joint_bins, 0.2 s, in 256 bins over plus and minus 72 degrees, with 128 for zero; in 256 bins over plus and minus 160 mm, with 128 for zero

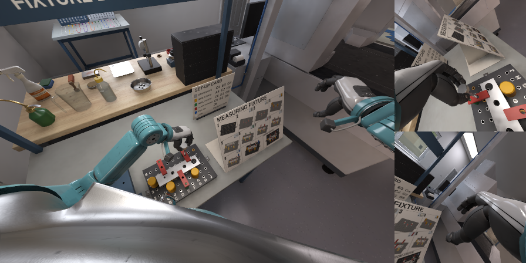R joints 42 63 -39 134 17 -69 62, 502 -269 384, 56 0 -83, 83 0 56, 65, tips 15 6 125, 24 87 125, 7 87 126. L joints 6 26 -24 130 24 -83 9, 366 145 164, 0 0 -100, -87 49 0, 24, tips 15 -28 124, 24 -66 126, 7 -67 126. Torso joints 473. Base. Head 14 53. Camera 97 18 661, 58 15 -80, 25 -97 0

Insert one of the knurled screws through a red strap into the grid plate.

128 128 128 128 128 128 128 175 128 128 128 128 128 128 128 128 128 126 129 129 128 128 131 128 24 128 128 128 128 128 128 128 128 128 128 128 128 128 128 128
